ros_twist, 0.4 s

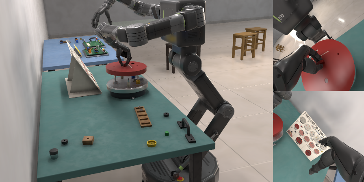R 394 -346 358, 0 0 -100, 94 34 0, 96, tips 15 -12 123, 21 106 124, 4 106 125, -13 107 122, -28 104 102. L 346 10 178, -1 0 -100, 100 1 -1, 7, tips 15 -35 124, 24 -56 126, 6 -57 125, -10 -43 56, -22 -42 51. Base. Camera 699 1640 609, -23 -91 -34, -96 26 -5

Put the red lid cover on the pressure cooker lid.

right_twist: {linear: {x: -0.001, y: -0.001, z: 0.000}, angular: {x: 0.00, y: 0.00, z: 0.00}}
right_gripper: {position: 0.096}
right_thumb: {thumb_x: 0.000, thumb_y: 0.000, thumb_z: 0.000}
right_index: {index_x: 0.000, index_y: 0.000, index_z: 0.000}
right_middle: {middle_x: 0.000, middle_y: 0.000, middle_z: 0.000}
right_ring: {ring_x: 0.000, ring_y: 0.000, ring_z: 0.000}
right_little: {little_x: 0.000, little_y: 0.000, little_z: 0.000}
left_twist: {linear: {x: 0.000, y: -0.001, z: -0.047}, angular: {x: 0.05, y: 0.07, z: 0.02}}
left_gripper: {position: 0.000}
left_thumb: {thumb_x: 0.000, thumb_y: 0.000, thumb_z: 0.000}
left_index: {index_x: 0.000, index_y: 0.000, index_z: 0.000}
left_middle: {middle_x: 0.000, middle_y: 0.000, middle_z: 0.000}
left_ring: {ring_x: 0.000, ring_y: 0.000, ring_z: 0.000}
left_little: {little_x: 0.000, little_y: 0.000, little_z: 0.000}
cmd_vel: {linear: {x: 0.000, y: 0.000}, angular: {z: 0.000}}
